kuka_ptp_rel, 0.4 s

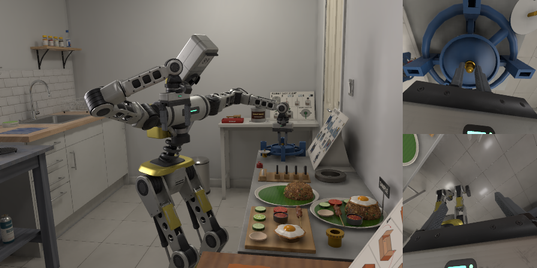R joints 142 70 -105 120 -57 110 -126, 300 -290 325, 0 0 -100, 0 -100 0, 110. L joints 72 104 -86 90 94 -77 -87, 268 604 74, 0 0 -100, -96 -29 0, 25. Torso joints 377. Base. Camera 1190 -1188 534, -64 74 -19, 76 65 -4

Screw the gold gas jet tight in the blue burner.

R: PTP_REL {A1 0.05, A2 -0.07, A3 0.05, A4 -0.11, A5 0.08, A6 0.08, A7 0.00}
L: PTP_REL {A1 0.23, A2 0.10, A3 -0.06, A4 0.03, A5 -0.09, A6 -0.08, A7 49.31}
